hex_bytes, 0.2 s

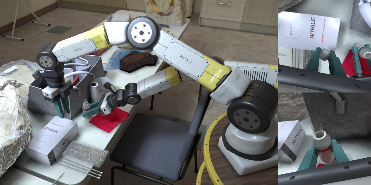R -261 782 919, -87 49 12, 14 0 99, 36. L -317 680 793, 1 100 0, 49 0 87, 23. Camera 829, -1 59 81, 100 1 0

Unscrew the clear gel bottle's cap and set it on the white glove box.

7C681E85F800800800FF08596738E17FB805865FFF
